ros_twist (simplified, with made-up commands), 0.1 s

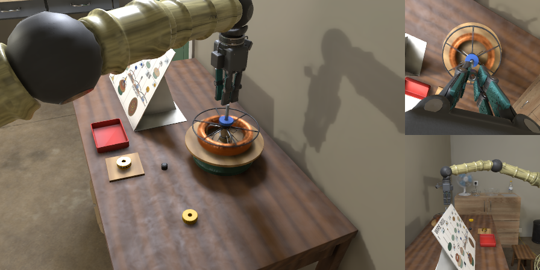R 1005 -311 224, 1 0 -100, -25 -97 0, 18. Camera 360 -819 697, 59 54 -60, 70 -72 4

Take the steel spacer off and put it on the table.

twist: {linear: {x: -0.221, y: -0.022, z: -0.021}, angular: {x: -0.04, y: 0.00, z: -0.20}}
gripper: {position: 0.011}
